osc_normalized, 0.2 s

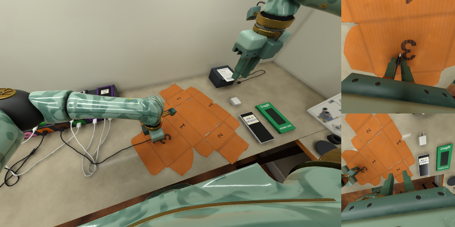R 412 -325 1032, 0 0 -100, 1 -100 0, 25. L 389 -16 777, 0 0 -100, -100 -8 0, 17. Base. Camera 175 -20 1267, 54 -16 -83, -28 -96 0

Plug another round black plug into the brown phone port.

[0.000, 0.000, 0.000, 0.000, 0.000, 0.000, 0.55, 0.005, 0.003, -0.004, 0.000, 0.000, 0.000, 0.70, 0.000, 0.000, 0.000]
